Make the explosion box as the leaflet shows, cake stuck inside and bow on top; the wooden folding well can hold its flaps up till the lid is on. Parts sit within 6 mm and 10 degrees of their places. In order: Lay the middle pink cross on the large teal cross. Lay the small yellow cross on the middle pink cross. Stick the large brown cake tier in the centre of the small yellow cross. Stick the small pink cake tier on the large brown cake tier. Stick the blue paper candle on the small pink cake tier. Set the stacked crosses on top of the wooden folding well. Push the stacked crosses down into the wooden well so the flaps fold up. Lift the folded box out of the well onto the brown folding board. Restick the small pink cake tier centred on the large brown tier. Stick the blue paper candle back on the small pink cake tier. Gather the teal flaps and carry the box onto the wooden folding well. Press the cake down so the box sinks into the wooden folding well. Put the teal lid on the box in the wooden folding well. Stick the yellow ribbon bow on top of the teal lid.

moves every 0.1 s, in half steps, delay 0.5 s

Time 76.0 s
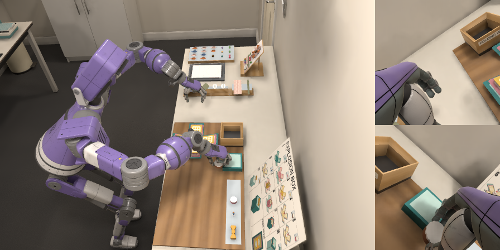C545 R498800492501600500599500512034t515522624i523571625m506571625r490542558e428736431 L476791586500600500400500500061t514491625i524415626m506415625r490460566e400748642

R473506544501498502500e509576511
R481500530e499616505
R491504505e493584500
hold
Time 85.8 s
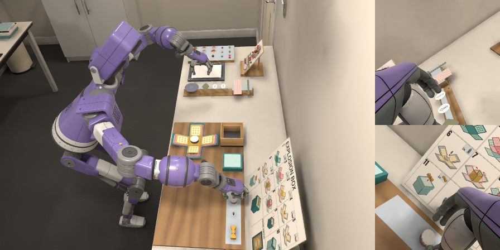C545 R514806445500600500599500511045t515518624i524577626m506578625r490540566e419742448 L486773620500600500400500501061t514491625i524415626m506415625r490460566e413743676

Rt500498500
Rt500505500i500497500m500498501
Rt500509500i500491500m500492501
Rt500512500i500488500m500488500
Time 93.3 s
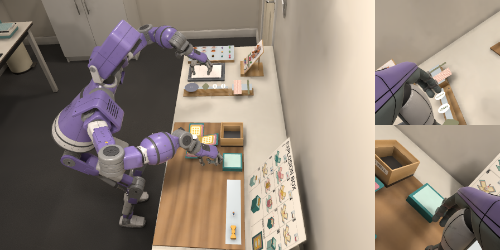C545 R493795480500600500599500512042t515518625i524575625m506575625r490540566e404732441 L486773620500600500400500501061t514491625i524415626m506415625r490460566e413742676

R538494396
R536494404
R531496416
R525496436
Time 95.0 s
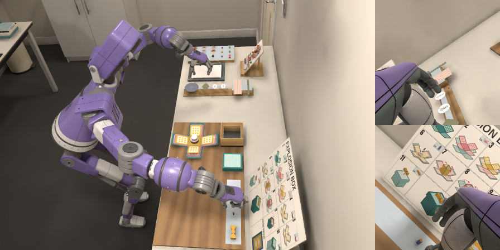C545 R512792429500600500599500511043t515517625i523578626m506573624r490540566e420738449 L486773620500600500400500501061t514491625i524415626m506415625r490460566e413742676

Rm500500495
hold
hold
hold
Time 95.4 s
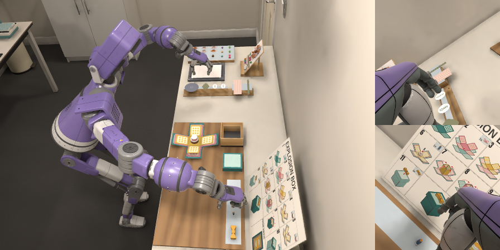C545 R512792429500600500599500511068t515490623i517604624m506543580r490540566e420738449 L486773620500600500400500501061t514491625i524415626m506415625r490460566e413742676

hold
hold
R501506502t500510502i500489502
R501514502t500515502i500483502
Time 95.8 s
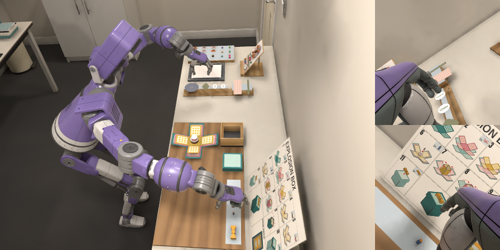C545 R512792429500600500599500511072t515488623i515606623m506543574r490540566e420738449 L486773620500600500400500501061t514491625i524415626m506415625r490460566e413742676

R503520501t500516501i500483501
R503520501t500511500i500487500
R504520502t500510499i500488500
R502522503t500512500i500487500
R501524502t500513500i500488500
R501526502t500511500i500488500
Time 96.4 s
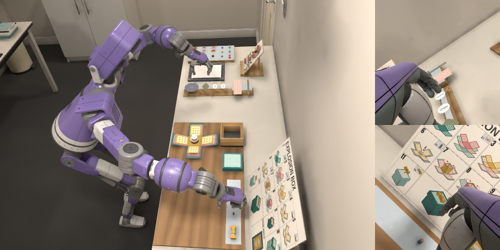C545 R512795429500600500599500511050t515501625i515590625m506543574r490540566e420739450 L486773620500600500400500501061t514491625i524415626m506415625r490460566e413742676

R503532501t500509500i500496500
R503536501t500508500i500495500
R500536500t500502499i500495499
R500530500t501513497i502482496m500500498r500500498
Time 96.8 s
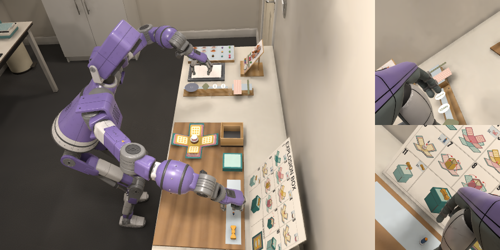C545 R513800429500600500599500511030t515515624i515575625m506543574r490540566e421741450 L486773620500600500400500501061t514491625i524415626m506415625r490460566e413742676

R500516500t500502500i500499500m500501500r500500501
Rt501511498i501492498m500500499r500500499
Rt499496502i498508502m500500501r500500501
Ri499505501m500500501
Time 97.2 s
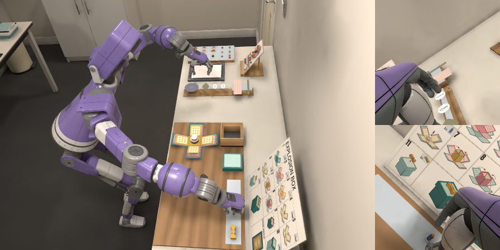C545 R513807429500600500599500511016t515524624i515569625m506543574r490540566e422745451 L486773620500600500400500501061t514491625i524415626m506415625r490460566e413742676

Rt499497502i499503502
Rt500505500i500497500
Rt500507500i500496500
Rt500507500i500495500
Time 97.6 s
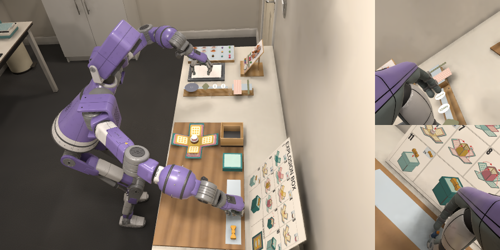C545 R513809429500600500599500511005t516532623i516560624m506543573r490540565e423746452 L486773620500600500400500501061t514491625i524415626m506415625r490460566e413742676

Rt500505500i500496500
Rt500504500i500495500
Rt500502499i500498499
Rt501506498i501494498m500500499r500500499
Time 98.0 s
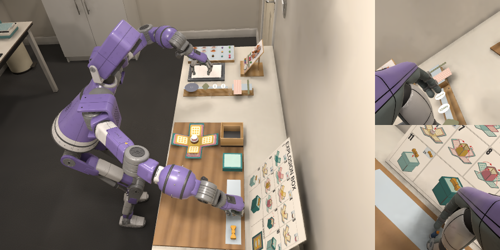C545 R513809429500600500599500511006t515532625i516563625m506544574r490540566e423746452 L486773620500600500400500501061t514491625i524415626m506415625r490460566e413742676

Rt501511497i502490497m500500497r500500497
Rt501512496i502490497
R500498500m500500497r500500497
R500488500i501490496m500500497r500500497
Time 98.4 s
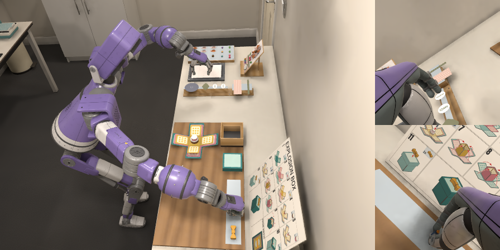C545 R513809429500600500599500511000t515537625i516558625m506544574r490540566e423746452 L486773620500600500400500501061t514491625i524415626m506415625r490460566e413742676

R499476503m500500497
R494468518t501510497m500500497r500500497
R485470537
R475480564m500500497r500501497
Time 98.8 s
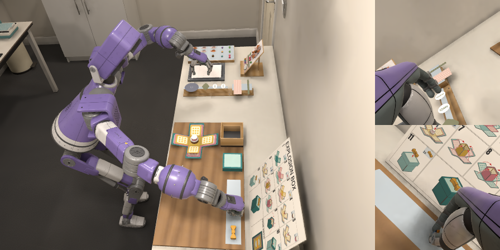C545 R513809429500600500599500511000t515539624i517557625m506544571r490540563e423746451 L486773620500600500400500501061t514491625i524415626m506415625r490460566e413742676

R467490585e450474467
R462494600
R461494603m500500497r500501498
R461496603
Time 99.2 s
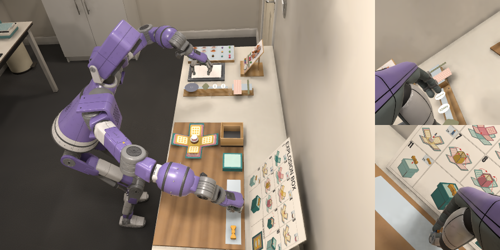C545 R512803433500600500599500511000t515538624i516556625m506544568r490540559e418741448 L486773620500600500400500501061t514491625i524415626m506415625r490460566e413742676

R461496603
R461496605m500501498r500501499
R461494605e497494499
R461494605e503500501
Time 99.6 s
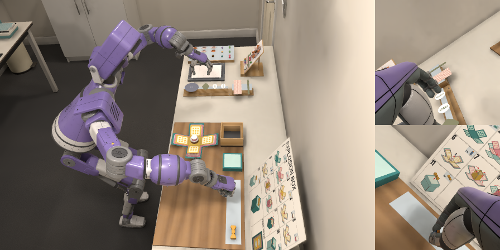C545 R504801453500600499599500511000t515538624i516556625m506544566r490541557e408735442 L486773620500600500400500501061t514491625i524415626m506415625r490460566e413742676

R461494603e510494505
R461496603
R461496603
R462494604
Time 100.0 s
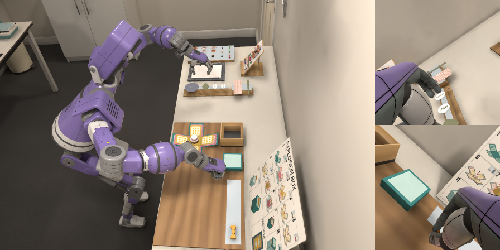C545 R496800475500600499599500511000t515538624i516556625m506545563r490543555e406732441 L486773620500600500400500501061t514491625i524415626m506415625r490460566e413742676

R461494605
R460496601e550492537
R460496601
R464496596
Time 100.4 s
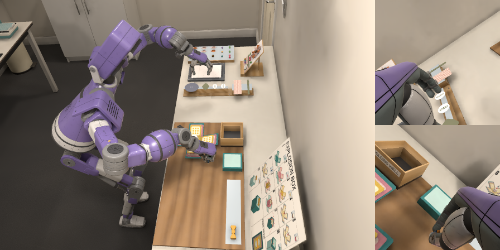C545 R488799497500600500599500511000t515538624i516556625m506545562r490543555e410730444 L486773620500600500400500501061t514491625i524415626m506415625r490460566e413742676

R469496584
R477498563
R484502540
R496502516
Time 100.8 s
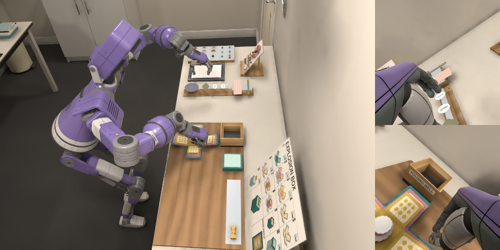C545 R479798519500600500599500511000t515538624i516556625m506545562r490543555e421727452 L486773620500600500400500501061t514491625i524415626m506415625r490460566e413742676

R499500505
hold
hold
R501508497
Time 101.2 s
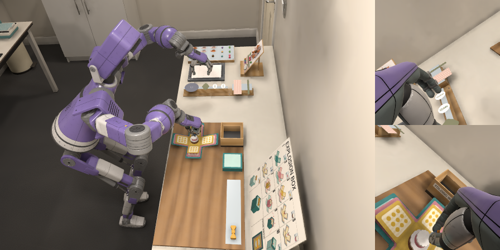C545 R474797533500600500599500511000t515538624i516556625m506545562r490543555e430725461 L486773620500600500400500501061t514491625i524415626m506415625r490460566e413742676

R501514497
R501518497
R499516498
R500514500
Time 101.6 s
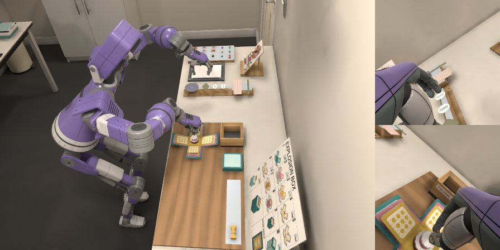C545 R474797534500600500599500511000t515538624i516556625m506545562r490543555e430725461 L486773620500600500400500501061t514491625i524415626m506415625r490460566e413742676

R500512500
hold
R499508498500500500500
hold
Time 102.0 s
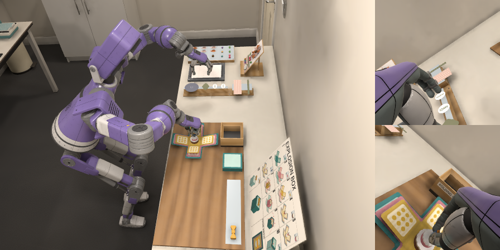C545 R474801533500600500599500511000t515538624i516556625m506545562r490543555e431727461 L486773620500600500400500501061t514491625i524415626m506415625r490460566e413742676

hold
R500504500t502508497i501494498 Lt501503500i500497500m500497500
R500500500t500503499i500498499 L501500497t501509500i500491500m500491500
Rt500499500i500501500 L500502488t500514500i500486500m500486500
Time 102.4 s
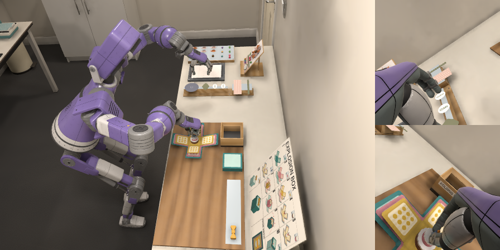C545 R474801533500600500599500511000t515538624i516556624m506545562r490543555e431727461 L486773620500600500400500501061t514491625i524415626m506415625r490460566e413742676

R502500499t500499500i500501500 L496502474t500514500i500487500m500487500
Rt500498500i500501500 L491504450500502500500
Rt500498500i500502500 L489506427m500496500
R499498498t500493500i499506500m500500502r500499502 L488510409503504501500
R499496498t500487500i499512500r500499505 L486516403503504501500
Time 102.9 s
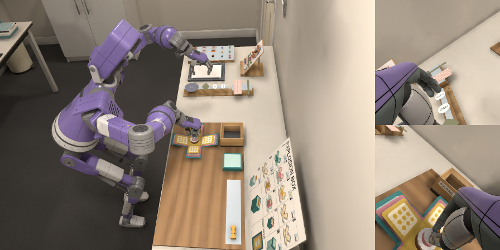C545 R474801533500600500599500511000t515538624i516557625m506545562r490543555e431727462 L486773619500600500400500501071t515496625i524410626m506410625r490460566e413742675

R500484500t500483500i499517501m500499507r500497506 L485528402e562506444
R501472497t500482500i499520501m500497506r500498506 L485540409500502500500e555510444
R498472485500502500500t500481500i500520500m500499508r500499506 L484548412500504500500e551520441
R497480467500508500500t500481500i500519500m500500506 L486556411500504500500e550526435
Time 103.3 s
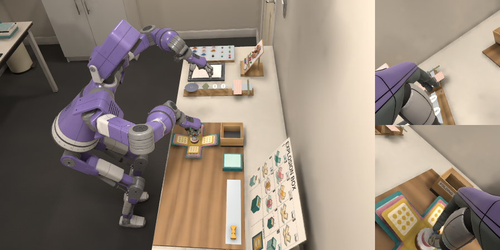C545 R474801533500600500599500511001t515535624i516559625m506545562r490543555e431727461 L484774607500600500400500502094t515507624i524399626m507399625r490460566e422743669

R496494439497514499500t500481500i500518500 L486558411502504499500
R495508419497516499500t500485500i500514500r500500501 L486556415
R497516413497518499500 L486552419500502500500
R496516423498518501500i500501500 L489544432500502500500
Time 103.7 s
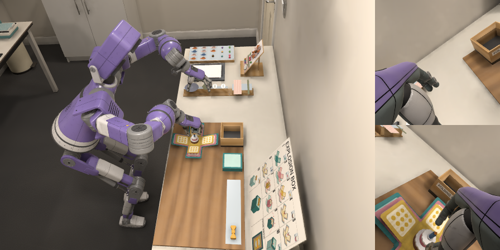C545 R474797533500600500599500511029t515517624i515579626m506543569r490540562e429725460 L481781587500600502400500504094t515508624i524399626m507399625r490460566e434746657

R495510442498514501500e462518467 L493532450
R497506464i500501500e474514480 L496522470500502500500
R500504484499502498500e489508490 L498510485e504500488
L498502497
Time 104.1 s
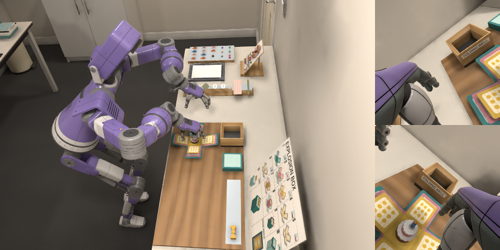C545 R473797519501600499600499501063t515494625i515601625m506544574r490540566e419726451 L478793568500600503400500507094t515508624i524399626m507399625r490460566e443752642

hold
hold
hold
Rt500499499i501502499m500500504
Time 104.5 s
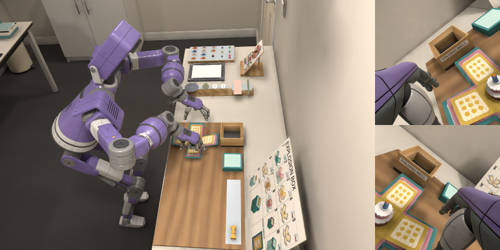C545 R472799508500600498600500493064t515493624i515601625m506544574r490540566e413729446 L476799559500600503400500508094t515508624i524399626m507399625r490460566e446756635

Rt500498499i504504499m499505522
Rt500496499i507505499m498528544
Rt500495499i507507498m499551544
Rm499552528
Ri503503499m502538509
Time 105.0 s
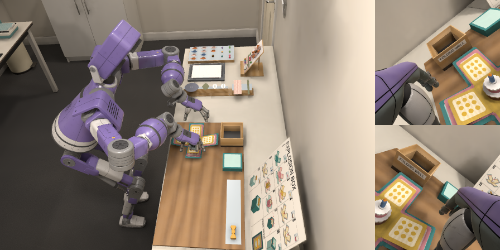C545 R472799508501600498600499493064t515493624i515600626m506544574r490540566e413729446 L476799559500600503400500508094t515508624i524399626m507399625r490460566e446755635

Rm502519501
hold
Rt500503501i500499500m501498499 L500502500
R500510500498502501500t501504501m500499500 L500510500
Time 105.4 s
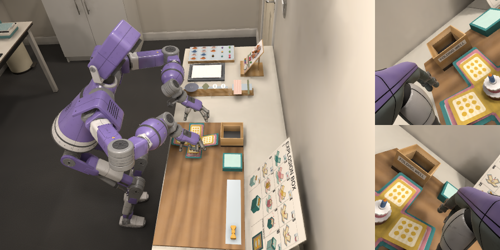C545 R472799508501600498600499493087t515488623i522603625m504578622r490540566e413729446 L476799559500600503400500508094t515508624i524399626m507399625r490460566e446755635

R499522498t501517504i500493502m500492501r500500498 L500524500
R498538501499502503500t500503501i500502499m500498500r500500501 L503538501
R498546501t500511502i500501500m500494500r500500499 L501546502
R500542500t500494498i500505498m500501499r500500501 L500542500
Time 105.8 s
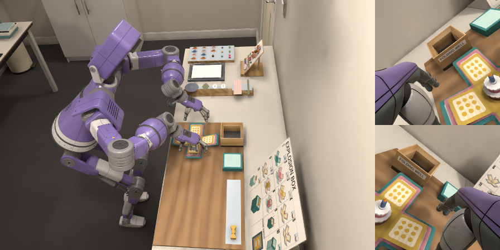C545 R472799508501600498600499493096t515488623i524603625m506606626r490540566e413729446 L476799559500600503400500508094t515508624i524399626m507399625r490460566e446755635

R499530498t500495499 L499530498
R500514500m500503500 L499514498
L500506500
R500500500
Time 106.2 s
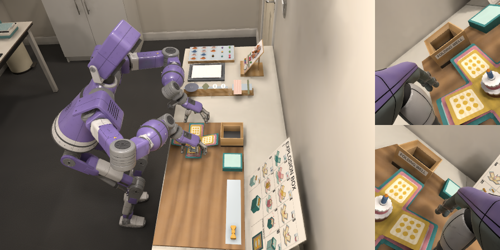C545 R472805508499600497600501491086t515497626i523597627m506600626r490540565e416732447 L476805559500600503400500508094t515508624i524399626m507399625r490460566e445759635

hold
Rt500502500i500496500m500498500 Lt500498500i500502500m500503500
Rt500508500i500491500m500492500 Lt500492500i500508500m500508500
Rt500508501i500494501m500499500 Li500507500m500501500
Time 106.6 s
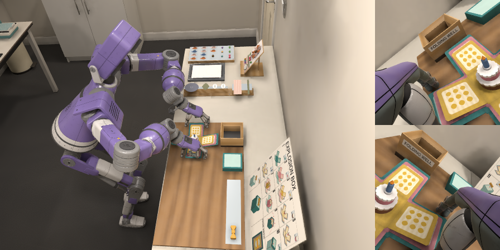C545 R472810508499600497600501491093t515492624i524601625m506601625r490540566e417733448 L476810559500600503400500508094t515508624i524399626m507399625r490460566e444761635

Rt500504501i500499501m500498500r500500499 Lt500496501i500501500m500502500r500500499
Rt500503500i500499500m500498500r500500497 Lt500500499i500499500m500502500r500500501
Lt500497500i500503500m500505500
Rm500497500r500500497 Lt500498499i500503499m500505500r500500501
Rt500501500i500499500m500498500r500501498 Lt500496500i500503500m500505500
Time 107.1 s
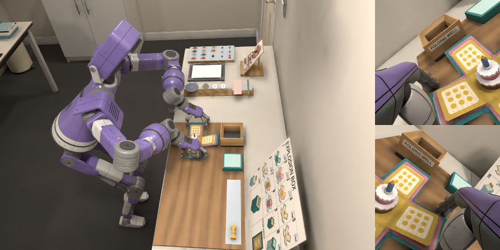C545 R472810508499600497600501491084t515497625i523595625m506597625r490540566e417733448 L476810559500600503400500508084t515503625i524404626m506403625r490460566e444761635

Rt500502500i500498500m500498500 Lt500499500i500499500m500501500
Rm500498500r500501499 Lt500495500i500502500m500502500r500500498
R500498500 L500498500m500502500r500500497
R500488500t500502500i500498500m500498500 L500488500
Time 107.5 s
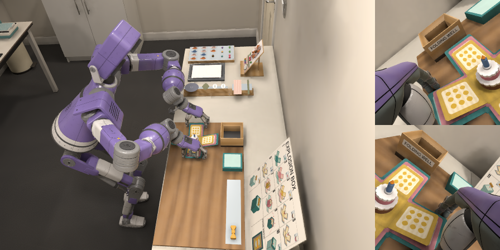C545 R472810508499600497600501491077t515502625i523593626m506596625r490540563e417733448 L476810559500600503400500508078t515499625i524407626m506406625r490460567e444761635

R500474500 L500474500t500496500i500503500m500503500r500500497
R500456500m500498500 L500456500t500496500i500504500e507470500
R503442501t499503500i500498500 L501440502i500503500r500499498
R507438500i500497500 L507438500t500497500m500501500
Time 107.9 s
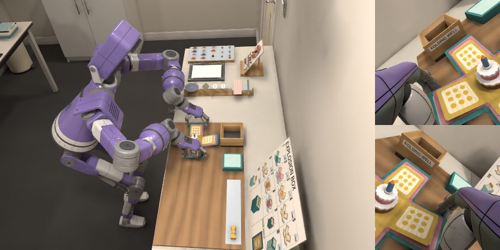C545 R472810508499600497600501491075t515503625i523592625m506594625r490541561e417733448 L476810559500600503400500508073t515497624i524408625m506409625r490460566e444761635

R519444500m500499500 L521444499t500498500m500499500
R547458500t500503500e512484512 L548460499i500502501r500500501
R574470500m500499500e528486523 L574470500500502500500r500501502
R592478501t500504500i500497500e542490535 L594478502t500498500
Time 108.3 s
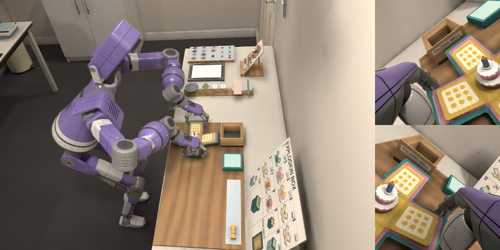C545 R472803508499600497600500491073t516503625i523592625m506592625r490541561e415729447 L476803559500600503400500508071t515496624i524409625m506411625r490460562e445756635

R599480501500502500500i500496500m500499500 L602478502m500501500r500500502
R603486501 L606484502i500502500
R602492499 L603492501499502498500e512490462
R596498501 L598496499e511488461
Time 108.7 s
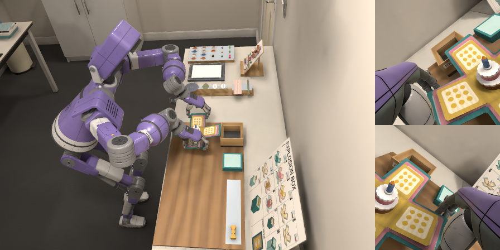C545 R479792508499600497600501491072t515503625i523591625m506591625r490541561e417725449 L483793559500600503400500508072t515496624i524408625m506410625r490459562e447751634

R582500500 L584500501e510492459
R560500499 L561500501
R537500499499502498500 L538500501
R516502500 L519500500
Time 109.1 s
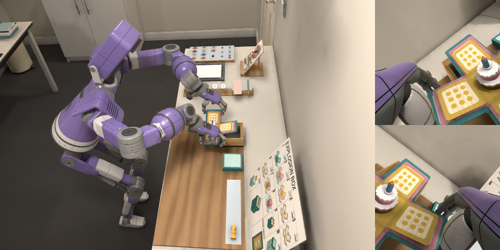C545 R500789508498600497600502490071t515504625i524591625m506590625r490541561e427723459 L505789559499600503400499509072t515497624i524409626m506410625r490459564e449748627

hold
R500500500501500497500
R500500500
Rt501503500
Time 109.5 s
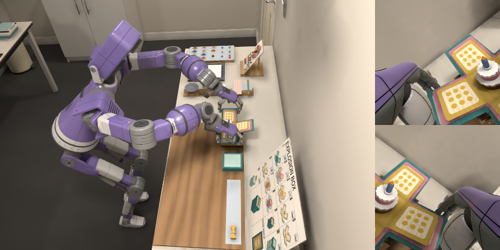C545 R516788508498600497600502490071t515504625i524591625m506590625r490541561e434724466 L521788559499600502400499509072t515497624i524408625m506411625r490459564e451747620

hold
hold
R500506500i500497501 L498506501
R501514502500498500500t500502501r500500501 L498514501
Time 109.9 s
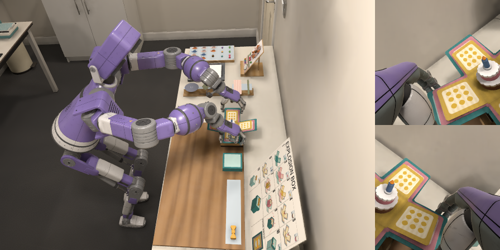C545 R517788508499600497599500490071t515504625i524591625m506590625r490541561e434724467 L522788559500600502400500509072t515497624i524409625m506411625r490459564e451747620

R502524503t500501500i500498500m500501500 L499524503
R502526503500498500500t500503500i499497500m500500499 L499528503500498500500
R499524503t500505500m500499500 L499526503
R498516501 L498516501
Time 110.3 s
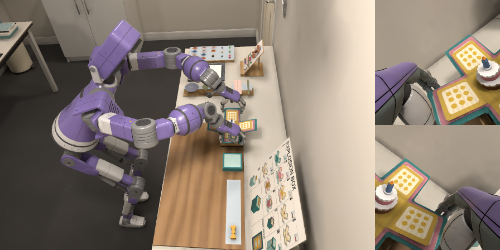C545 R517789508500600497599500490072t516503624i524591625m506590625r490541561e434725467 L522788559500600502400500509072t515497624i524408625m506411625r490459564e451747620

R500508500t500505500i500496500r500500499 L498508501
Rt500504500
R500500500
Rt500503500i500497500
